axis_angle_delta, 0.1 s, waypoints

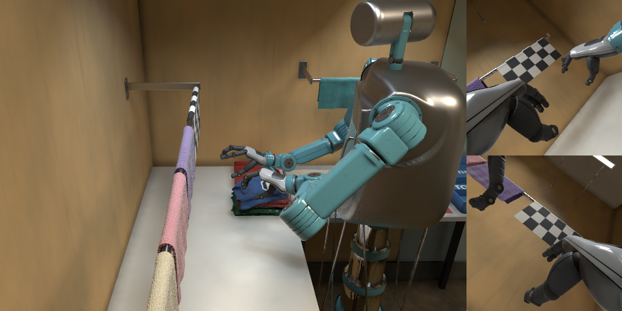R 516 -128 259, 84 36 -42, 38 17 91, 77, tips 16 2 125, 21 95 127, 4 93 125. L 406 16 252, 66 -11 -75, -74 12 -67, 40, tips 15 -20 124, 21 -74 125, 4 -74 125. Base. Camera 221 1208 986, 18 -88 -45, -98 -21 0

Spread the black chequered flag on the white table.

right position: 0.4 -1.6 2.0; rotation: 0.37 -0.86 -0.37 5.5; gripper: 6.7; thumb: -0.1 0.3 0.0; index: 0.0 -0.9 -0.2; middle: 0.0 -0.6 0.0
left position: 0.8 0.6 1.7; rotation: -0.11 -0.99 -0.06 7.9; gripper: 3.9; thumb: 0.0 0.0 0.0; middle: 0.0 0.1 0.0
base: 0.0 0.0 0.0
